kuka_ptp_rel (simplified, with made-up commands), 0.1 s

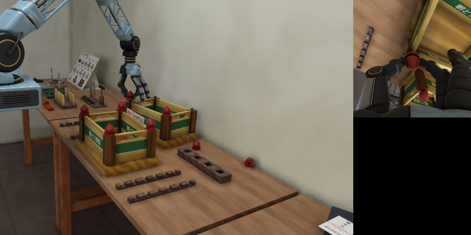R joints -24 46 0 92 -3 42 86, 734 289 214, 2 -3 -100, 50 -87 4, 28, tips 0 -27 175, 30 96 176, 0 25 177, -30 95 176. Torso joints 666. Base. Camera -97 -1284 648, 57 77 -30, 82 -57 7

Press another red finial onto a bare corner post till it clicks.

PTP_REL {A1 -0.02, A2 0.37, A3 -0.05, A4 0.12, A5 0.02, A6 -0.50, A7 -0.01}
GRIP(13.1)
